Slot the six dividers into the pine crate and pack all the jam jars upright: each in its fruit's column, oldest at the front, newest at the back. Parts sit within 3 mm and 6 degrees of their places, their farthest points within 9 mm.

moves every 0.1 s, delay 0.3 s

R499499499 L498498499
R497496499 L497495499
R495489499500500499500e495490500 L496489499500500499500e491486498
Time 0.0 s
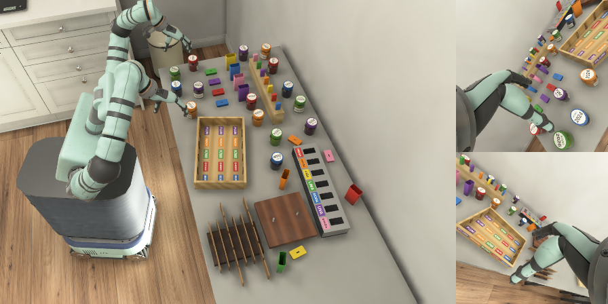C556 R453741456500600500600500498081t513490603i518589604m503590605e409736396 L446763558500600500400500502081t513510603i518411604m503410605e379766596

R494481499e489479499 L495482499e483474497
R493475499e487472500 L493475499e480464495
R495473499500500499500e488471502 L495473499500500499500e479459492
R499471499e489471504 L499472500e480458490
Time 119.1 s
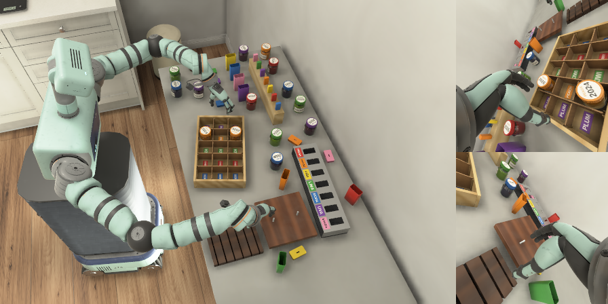C556 R528793384500600500580500559072t512497605i518581605m503582605e440761354 L496790506499600499410500544064t512499604i517422605m503422605e422764565

L535500537501486499500
L535503535501485499500
L533508534501485499500
L526515527501487499500
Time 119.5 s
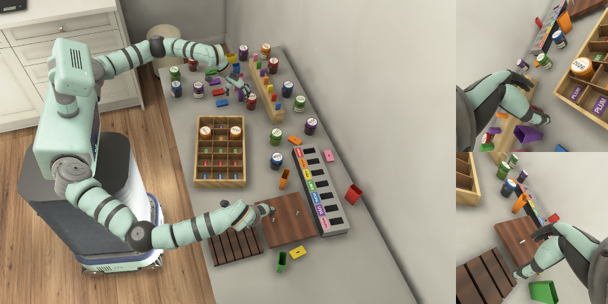C556 R528793384500600500580500559072t512497605i518581605m503582605e440761354 L512789523499600499403499523064t512499604i517422605m503422605e426763561

L514522515501490499500
L505519507501493499500
L500509502
hold
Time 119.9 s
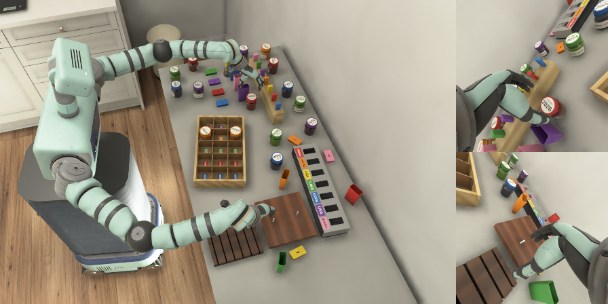C556 R528793384500600500580500559072t512497605i518581605m503582605e440761354 L525795536499600499400499503064t512499604i517422605m503422605e431764554

L498499500
hold
L498502500t500495500i500505500m501505500
L498507499
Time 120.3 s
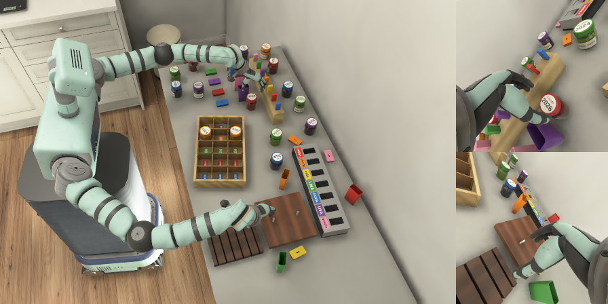C556 R528793384500600500580500559072t512497605i518581605m503582605e440760354 L526799537500600499400500498064t512499604i517422605m503422605e431765554

L498513499t500495500i500505500m500505500
L498517499t500495500i500505500m500505500
L498518500t500495500i500505500m500505500
L498515500i500505500m500505500
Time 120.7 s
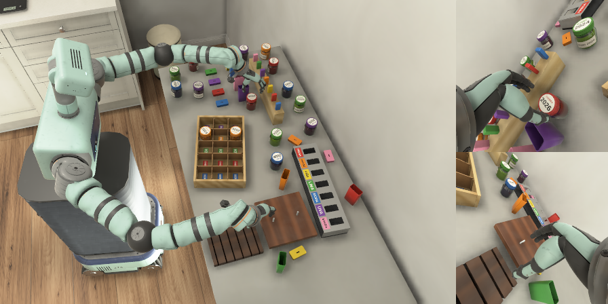C556 R528793384500600500580500559072t512497605i518581605m503582605e440761354 L526801537500600499400500498056t513495604i517426605m504426605e431767554

L498509500t500496500i500505500m500505500
L498504500t500501500i500505500m500505500
Lt500501500i500505500m500505500
Li501500500m500505500
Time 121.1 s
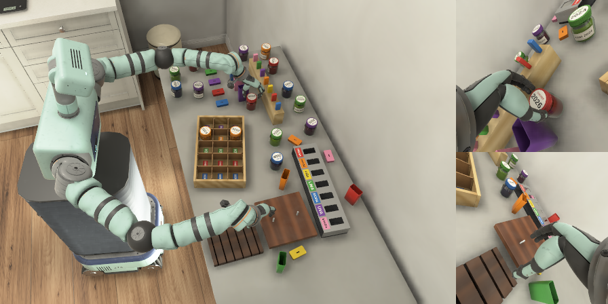C556 R528793384500600500580500559072t512497605i518581605m503582605e440761354 L526809537500600500400500498046t513491604i517432605m504432605e430770553

L498498500i500499500m500505500
Lt500499500i500501500m500501500
Lt501490499i500507499m500502499
Lt501482498i500512498m500504498
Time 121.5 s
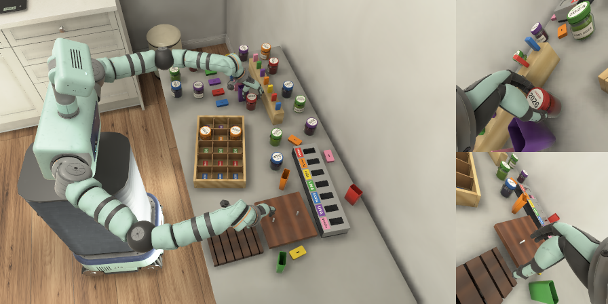C556 R528793384500600500580500559072t512497605i518581605m503582605e440761354 L526810537500600499400500498043t512492604i518435605m504437606e430771553

Lt501478496i500514497m500507497
Lt501479497m500507498
Lt502478496i499515497m500508498
hold
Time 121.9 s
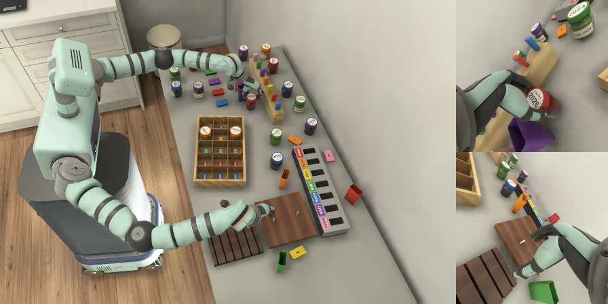C556 R528793384500600500580500559072t512497605i518581605m503582605e440761354 L526810537500600499400500498040t513489604i518436605m503438605e430771553

L498494500
L498488500
L498477500
L498466500501503500500
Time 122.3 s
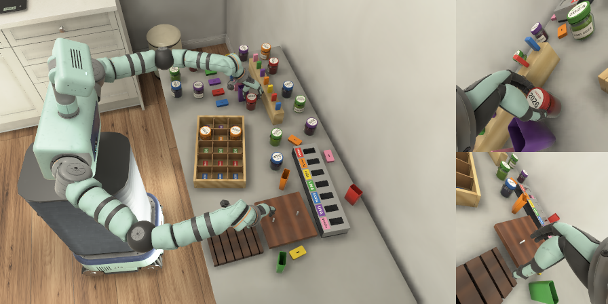C556 R528793384500600500580500559072t512497605i518581605m503582605e440761354 L526809537500600499400500498039t513489604i518437605m503438605e430770554

L498456499501507500500
L498451498500509500500
L496453489499510500500
L492462474500511500500
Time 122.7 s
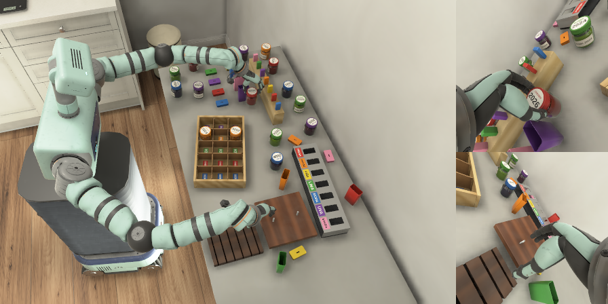C556 R528793384500600500580500559072t512497605i518581605m503582605e440760354 L526796537500600500400500504039t513489604i518437605m503438605e431764553

L489475461500512500500
L487488453500512500500
L487496450500511500500
L487498451499511500500
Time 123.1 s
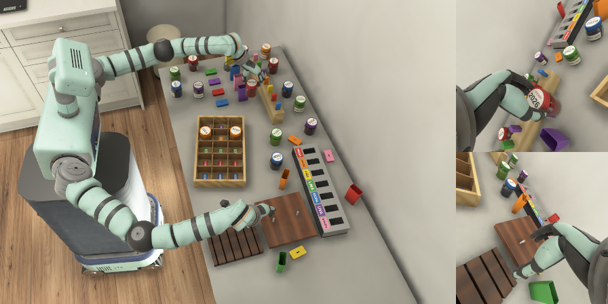C556 R528793384500600500580500559072t512497605i518581605m503582605e440760354 L524781526500600500402500520039t513489604i518437605m503438605e433758551

L487498450499511500500e507500484
L487497451500511500500
L486497451500512500500
L486498451499512500500
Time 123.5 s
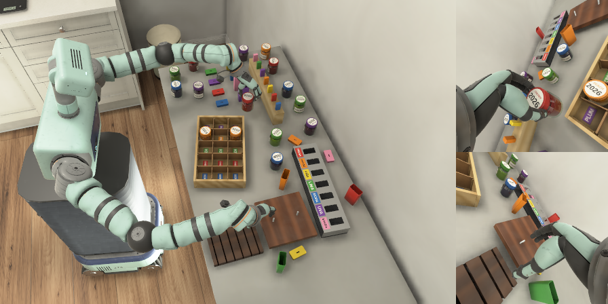C556 R528793384500600500580500559072t512497605i518581605m503582605e440761354 L519780504500600500407500537039t513489604i518437605m503438605e435758546

L487498451499511500500
L487498451500511500500
L487498451500511500500
L487499452499511500500
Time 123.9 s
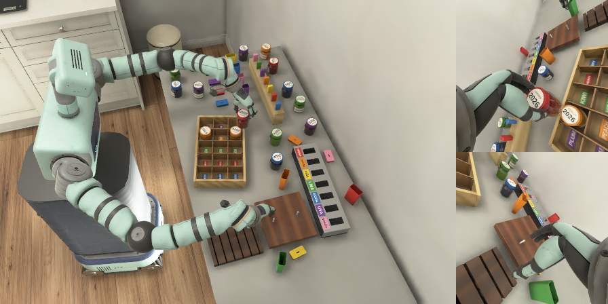C556 R528793384500600500580500559072t512497605i518581605m503582605e440761354 L514780482500600500415500553039t513489604i518437605m503438605e439759536

L489504460499510500500
L491510473500508499500
L494511486500505499500t500478496
L497505495499502500500
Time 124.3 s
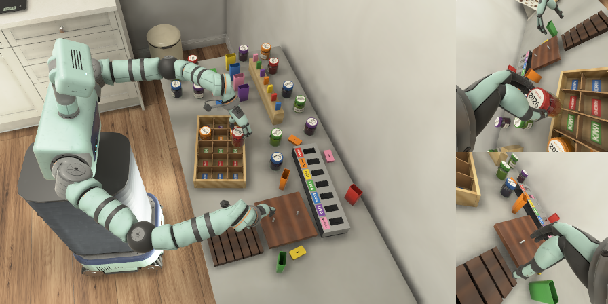C556 R528793384500600500580500559072t512497605i518581605m503582605e440761354 L510781461500600500425500566039t513489604i518437605m503438605e441759524

hold
hold
hold
hold
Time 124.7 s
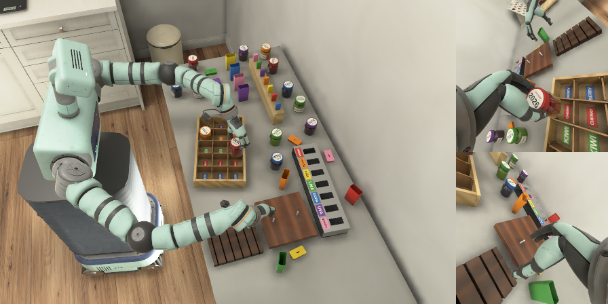C556 R528793384500600500580500559072t512497605i518581605m503582605e440761354 L509785456500600500428500569039t511489604i518437605m503438605e441761522

L499508501499500501500
L499519501498500502500
L498530501
L498535501t503478496
L498532501
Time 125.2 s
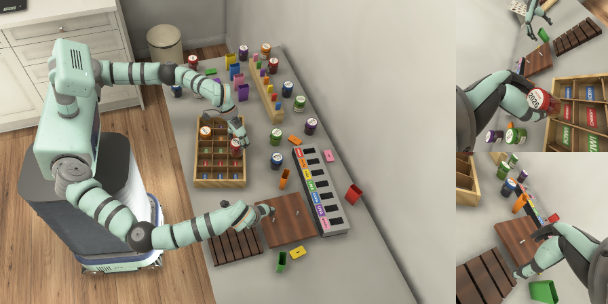C556 R528793384500600500580500559072t512497605i518581605m503582605e440761354 L509788456499600499428500569039t511489604i518437605m503438605e441764522

L498525501
L498518501
L498511501
L498504501
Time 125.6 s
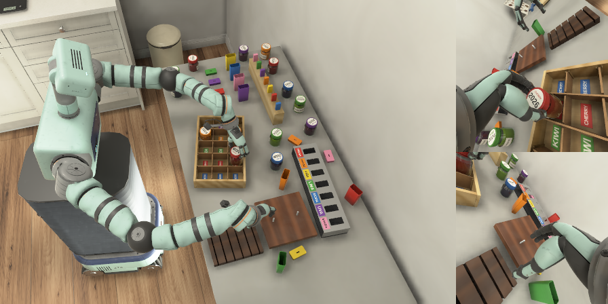C556 R528793384500600500580500559072t512497605i518581605m503582605e440761354 L509803456498600498428500569039t512489604i518437605m503438605e440772523

hold
hold
L498498501t501483498i499511498m501505499
Lt500494500i500504500m500502500
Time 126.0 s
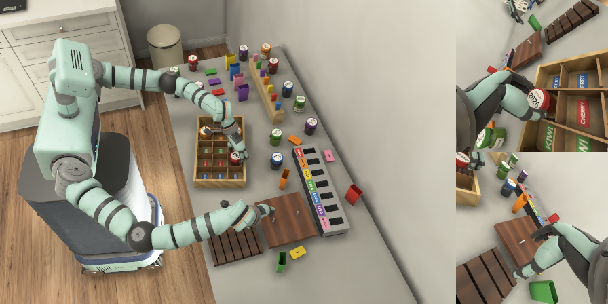C556 R528793384500600500580500559072t512497605i518581605m503582605e440761354 L509808456498600498428500569039t512489604i518437605m503438605e440774523

Lt500501500i500499500m500499500
Lt500501500i500499500m500499500
Lt500502500i500498500m500498500
Lt500502500i500498500m500498500
Lt500505500i500494500m500493500
Lt500509500i500489500m500487500
Lt500506500i500490500
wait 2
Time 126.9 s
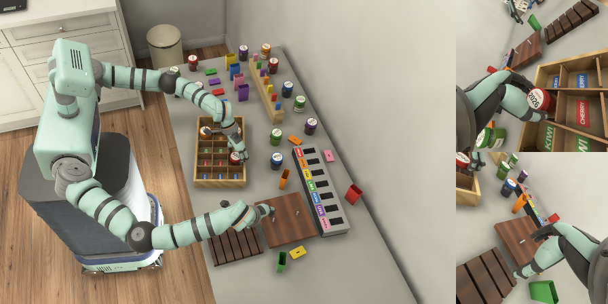C556 R528793384500600500580500559072t512497605i518581605m503582605e440761354 L509808456498600498428500569050t512494605i518431606m503432606e440774523

Lt501500500
L499497501
L499491502
L497483504
L494473511
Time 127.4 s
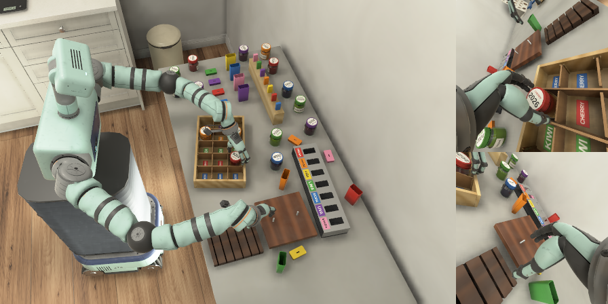C556 R528793384500600500580500559072t512497605i518581605m503582605e440761354 L509808456498600498428500569064t512499605i518423606m503423605e440774522

L490467520
L485473534e496490533
L480484545
L478492551
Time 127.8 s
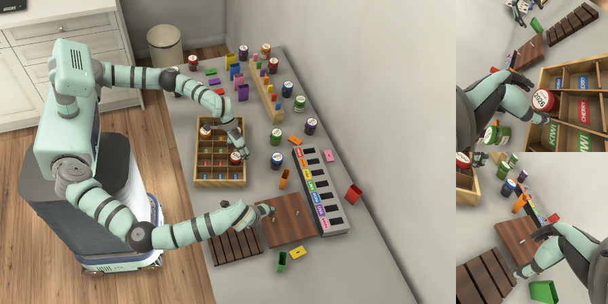C556 R528793384500600500580500559072t512497605i518581605m503582605e440761354 L508799459498600498428500569064t513499605i518423606m503423605e440770528

L477497552
L477499551
L477499551501501500500
L478499552
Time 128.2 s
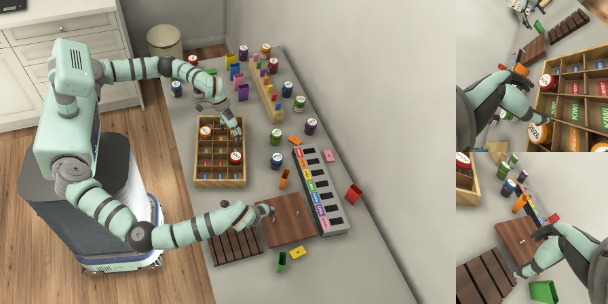C556 R528793384500600500580500559072t512497605i518581605m503582605e440761354 L499793478499600498428501569064t513499605i518423606m503423605e433770549

L478499552
L477499552
L477499552
L477499552501500501500
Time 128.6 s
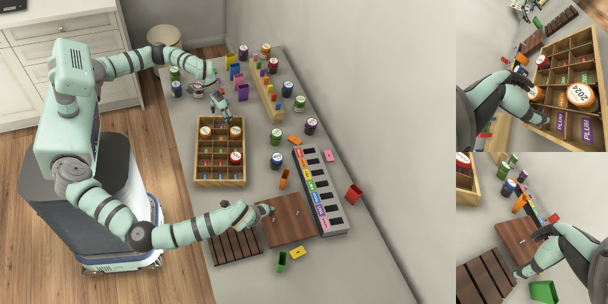C556 R528793384500600500580500559072t512497605i518581605m503582605e440761354 L489793500500600498428501569064t513499605i518423606m503423605e419771567

L478499551
L478500551501500500500
L478500551
L478500551
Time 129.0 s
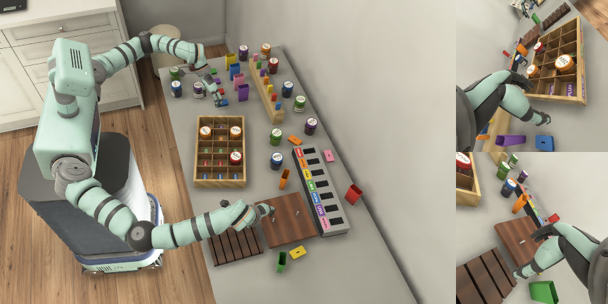C556 R528793384500600500580500559072t512497605i518581605m503582605e440761354 L479793523500600499428500570064t513499605i518423606m503423605e403768581

L478502548
L483509537
L489515524
L495511512
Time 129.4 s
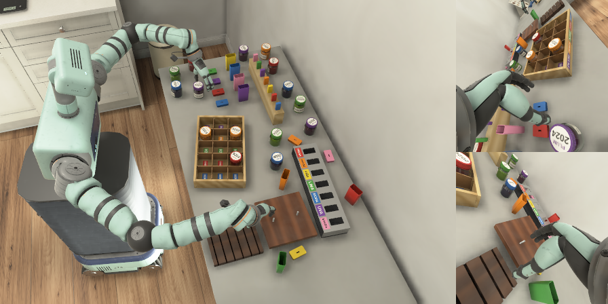C556 R528793384500600500580500559072t512497605i518581605m503582605e440761354 L470794545500600499428501570064t513499605i518423606m503423605e385763588

hold
hold
hold
hold
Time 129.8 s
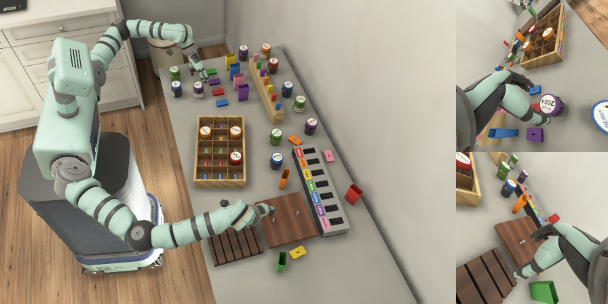C556 R528793384500600500580500559072t512497605i518581605m503582605e440761354 L466799554500600499428500570064t513499605i518423606m503423605e380764590

hold
L499504500t500496500i500504500m500505500
L499511499
L499516499t500496500m500505500
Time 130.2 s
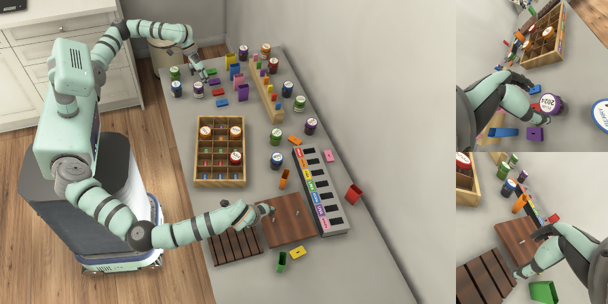C556 R528793384500600500580500559072t512497605i518581605m503582605e440761354 L466799554500600500428500570064t513499605i518423606m503423605e381764590

L499518500t500496500i500504500m500505500
L498516500t500496500i500504500m500505500
L498513500t500496500i500504500m500505500
L499507499t500496500i500504500m500505500
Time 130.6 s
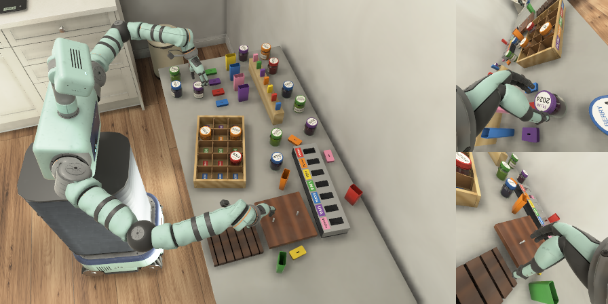C556 R528793384500600500580500559072t512497605i518581605m503582605e440761354 L466806553500600500428500570055t513495605i518427606m503428606e380767589

Lt500496500i500504500m500505500
Lt500496500i500505500m500506500
Lt500496500i500505500m500506500
Lt500501500i500505500m500501500
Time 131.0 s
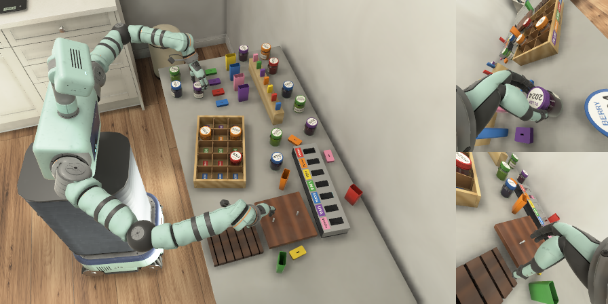C556 R528793384500600500580500559072t512497605i518581605m503582605e440761354 L466810553500600500428500570044t513490605i518432606m503435606e380769589

Lt500493499i500504499m500502499
Lt500484498i500508498m500504498
Lt501477496i500512498m500507498
hold
Lt502478496i499514498m501508498
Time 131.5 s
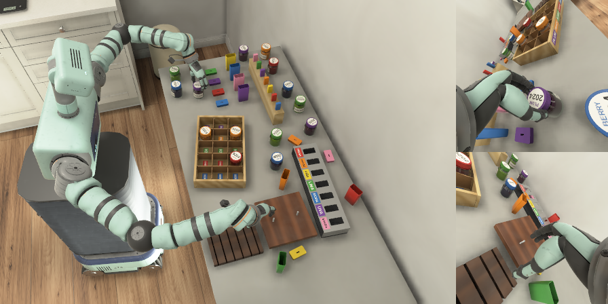C556 R528793384500600500580500559072t512497605i518581605m503582605e440761354 L466810553500600500428500570041t513490605i518435605m503437605e380769589

Li499514497
L499497500
L499491500
L499482500
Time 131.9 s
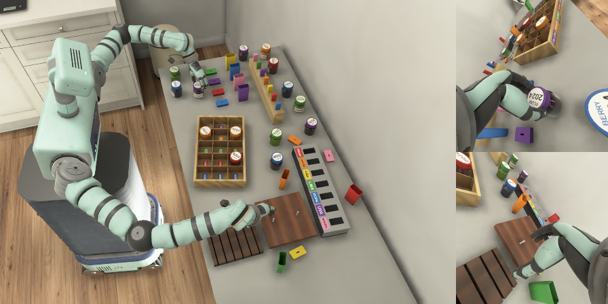C556 R528793384500600500580500559072t512497605i518581605m503582605e440761354 L466810553500600500428500570039t513488605i518436606m503438605e380769589

L498470499
L498458498500500499500
L499450496
L500448491
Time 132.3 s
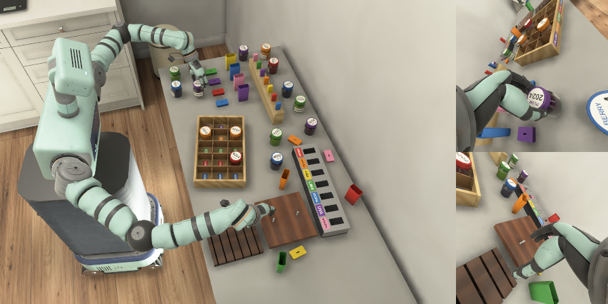C556 R528793384500600500580500559072t512497605i518581605m503582605e440761354 L466805554500600500428500570039t513488605i518436605m503438605e380765590

L504459476
L507473461
L509486451
L510494447
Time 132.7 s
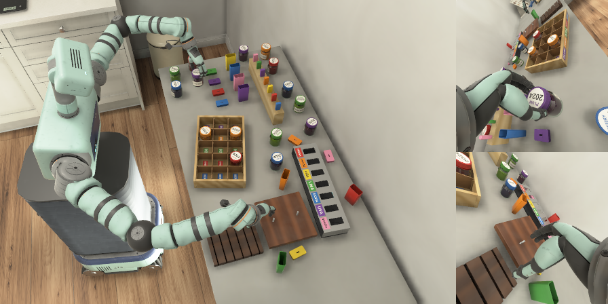C556 R528793384500600500580500559072t512497605i518581605m503582605e440761354 L466785550500600500428500569039t513488605i518436605m503438605e385758589

L509497446
L509498447
L509499448e538509476
L508502450e536510474
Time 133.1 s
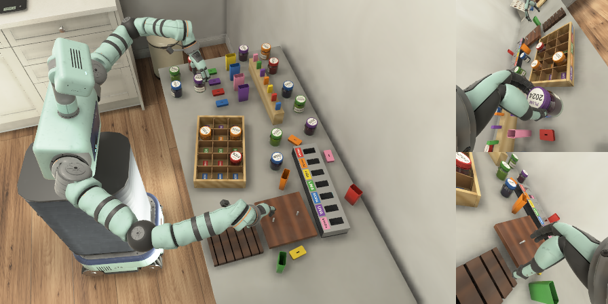C556 R528793384500600500580500559072t512497605i518581605m503582605e440761354 L471780529500600500428500569039t513488605i518436605m503438605e400759583

L506508461
L504513475
L501509488
hold
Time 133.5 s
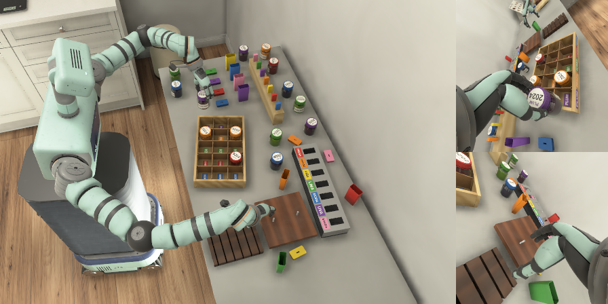C556 R528793384500600500580500559072t512497605i518581605m503582605e440761354 L476781507500600501428500569039t513488605i518436605m503438605e414762573

L498499501
hold
hold
hold
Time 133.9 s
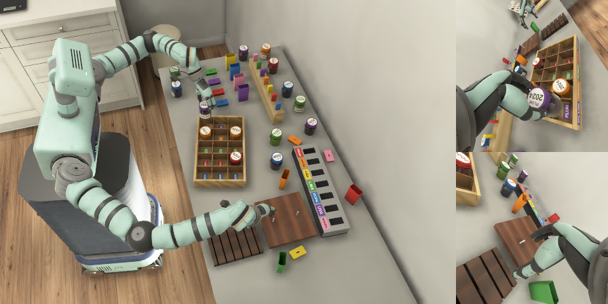C556 R528793384500600500580500559072t512497605i518581605m503582605e440761354 L477785502500600500428500570039t513488605i518436605m503438605e416764572

L500508501499500501500
L501519502498499502500
L501529502
L500536501
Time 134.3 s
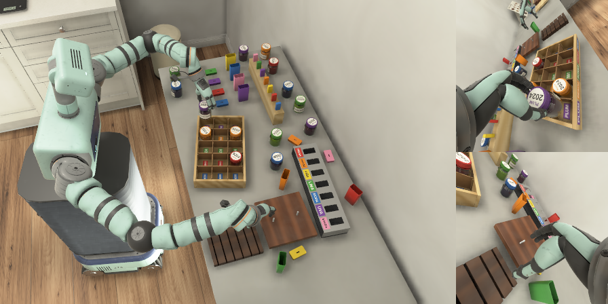C556 R528793384500600500580500559072t512497605i518581605m503582605e440761354 L477787502500600499428500569039t513488605i518436605m503438605e415765572

L498533500
L498526500
L498518500
L499512500
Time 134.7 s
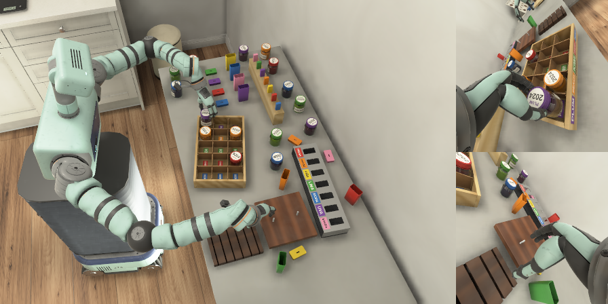C556 R528793384500600500580500559072t512497605i518581605m503582605e440761354 L478801503498600498427500569039t513488605i518436605m503438605e413774572

L499505500t503478495
hold
hold
L499499501t502483497i499510498m500506498
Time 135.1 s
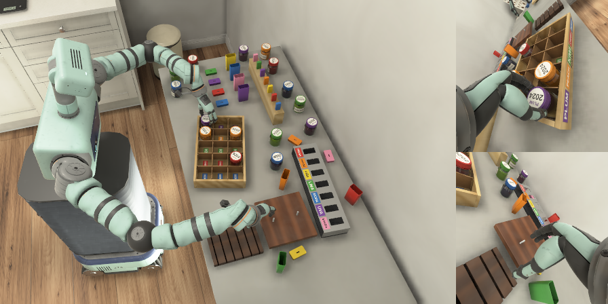C556 R528793384500600500580500559072t512497605i518581605m503582605e440761354 L478808503499600498427500569039t513488605i518436605m503438605e412778572

Lt500494500i500504500m500502500
Lt499501500i500499500m500499500
Lt499501500m500499500
Lt499502500i500498500m500498500
